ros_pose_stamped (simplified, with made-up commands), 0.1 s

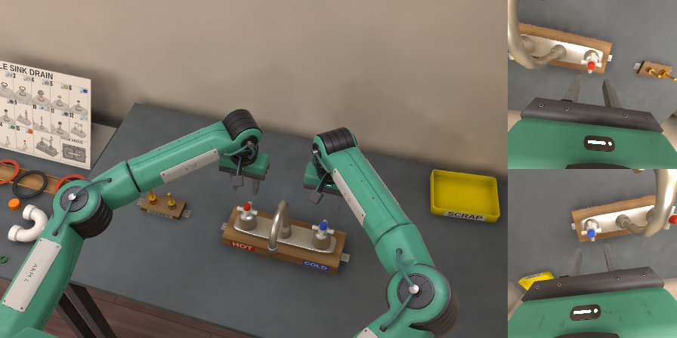R 693 -281 210, -1 0 -100, 6 100 0, 42. L 707 -78 200, 0 0 -100, 6 100 0, 41. Base. Camera -34 -311 1260, 59 17 -79, 24 -97 -3
right_pose: {position: {x: 0.6934, y: -0.2812, z: 0.2102}, orientation: {x: -0.031, y: -1.000, z: -0.001, w: 0.003}}
right_gripper: {position: 0.0423}
left_pose: {position: {x: 0.7072, y: -0.0777, z: 0.2005}, orientation: {x: -0.029, y: -1.000, z: -0.002, w: 0.002}}
left_gripper: {position: 0.0413}
base: {forward: 0.0000, left: 0.0000, turn_left: 0.000}

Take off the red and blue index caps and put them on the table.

right_pose: {position: {x: 0.6947, y: -0.2814, z: 0.2029}, orientation: {x: -0.032, y: -0.999, z: 0.000, w: 0.000}}
left_pose: {position: {x: 0.7083, y: -0.0790, z: 0.1976}, orientation: {x: -0.030, y: -1.000, z: -0.002, w: 0.000}}
